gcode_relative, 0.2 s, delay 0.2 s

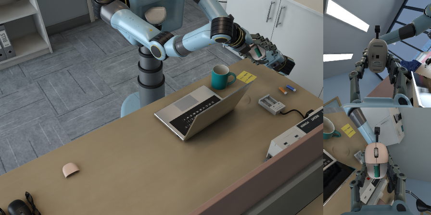R 649 70 339, 7 78 -62, 42 55 73, 53. L 639 88 330, -7 -77 63, -43 -55 -72, 56. Camera 1274 -764 1022, -60 39 -70, 56 82 -2

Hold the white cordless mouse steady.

T1 G91 G1 X0.0 Y0.0 Z0.0 A0.0 B0.0 C0.0 S48.8
T2 G91 G1 X-0.1 Y-0.5 Z-0.6
